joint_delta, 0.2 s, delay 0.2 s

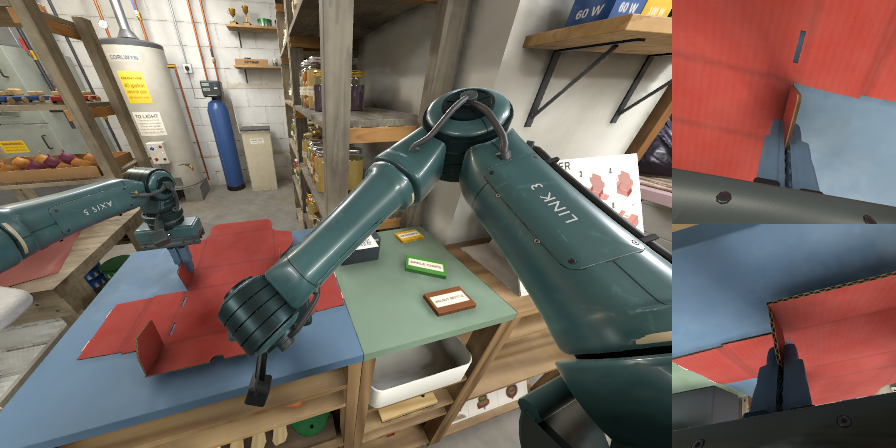R joints 116 10 -115 124 -113 77 -56, 406 -20 46, 60 -6 -80, 10 99 1, 2. L joints 97 16 -102 47 -78 87 -156, 622 169 44, 0 0 -100, 9 100 0, 2. Torso joints 256. Base. Camera 114 -30 408, 81 -29 -51, -34 -94 0

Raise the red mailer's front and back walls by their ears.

R475561550392697451281501 L530608492723437396619501
